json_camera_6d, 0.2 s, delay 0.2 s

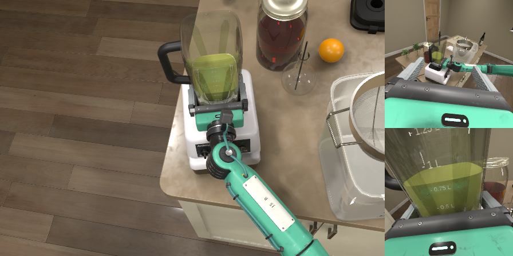R 58 -114 1037, -6 -90 43, 99 -10 -8, 110. L -337 11 672, 91 -33 26, 41 83 -38, 110. Camera 1146, -11 -41 -90
{"right": {"position": [0.058, -0.114, 1.037], "rotation": [-0.113, -0.419, -0.901, 0.992, -0.103, -0.076], "gripper": 0.110}, "left": {"position": [-0.337, 0.011, 0.672], "rotation": [0.095, -0.452, -0.887, 0.407, 0.830, -0.380], "gripper": 0.110}}

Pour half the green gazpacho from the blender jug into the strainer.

{"right": {"position": [0.059, -0.114, 1.037], "rotation": [-0.113, -0.419, -0.901, 0.992, -0.103, -0.076], "gripper": 0.085}, "left": {"position": [-0.337, 0.011, 0.672], "rotation": [0.095, -0.452, -0.887, 0.407, 0.831, -0.379], "gripper": 0.110}}
